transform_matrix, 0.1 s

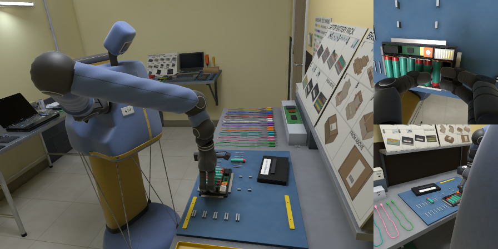R 705 -136 838, -7 16 -98, 40 -90 -17, 17, tips 0 -21 159, 15 19 160, -15 19 161. Base. Camera 1243 -868 1454, -61 71 -36, 78 62 -10
matrix: 0.914 0.400 -0.072 0.705 0.407 -0.900 0.157 -0.136 -0.002 -0.173 -0.985 0.838; gripper: 0.017; thumb: 0.000 -0.021 0.159; index: 0.015 0.019 0.160; middle: -0.015 0.019 0.161
base: 0.000 0.000 0.000

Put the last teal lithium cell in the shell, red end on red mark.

matrix: 0.914 0.400 -0.072 0.705 0.407 -0.901 0.150 -0.131 -0.005 -0.166 -0.986 0.854; gripper: 0.019; index: 0.015 0.020 0.160; middle: -0.015 0.020 0.161
